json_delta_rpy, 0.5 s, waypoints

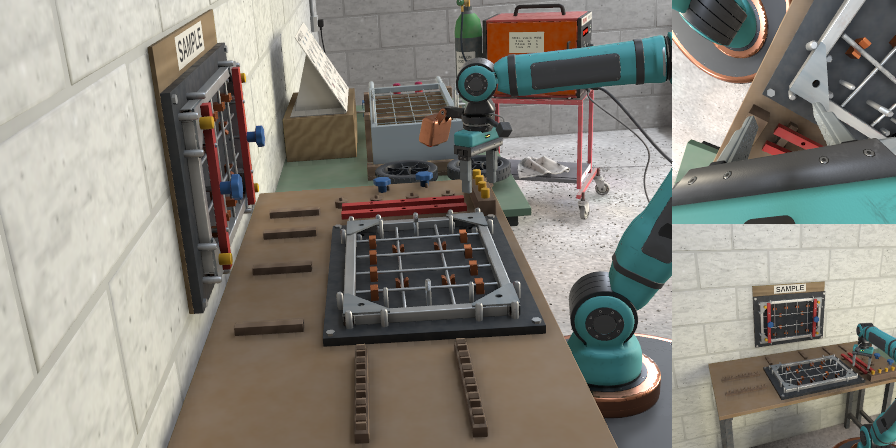R 324 -26 101, 1 0 -100, 64 77 1, 76. Camera 380 1728 663, 14 -93 -34, -99 -12 -8

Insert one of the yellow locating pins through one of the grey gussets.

{"arm": {"position": {"x": -16.7, "y": -77.8, "z": -7.6}, "rotation": {"roll": -0.3, "pitch": 0.1, "yaw": 0.0}}}
